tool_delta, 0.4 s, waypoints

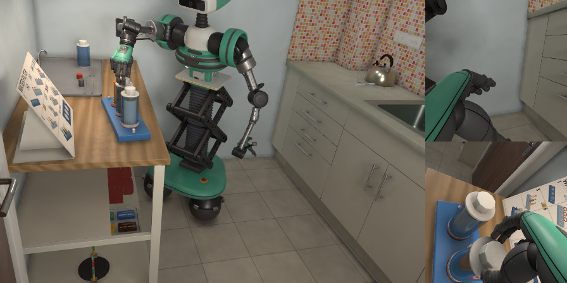R -308 499 1414, -1 100 0, -16 0 -99, 50, tips 15 14 124, 24 79 125, 6 79 126, -10 40 62, -22 40 56. L 374 1024 1927, 65 55 53, 27 48 -83, 96, tips 15 12 123, 21 -106 124, 4 -106 125, -13 -107 122, -28 -104 102. Base. Camera 1532, 6 47 88, 99 -12 0

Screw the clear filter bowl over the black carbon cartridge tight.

R497499502499501415478t500509500i500492500m500491500r500500504l501499504 L500500500500500500500 B500500500
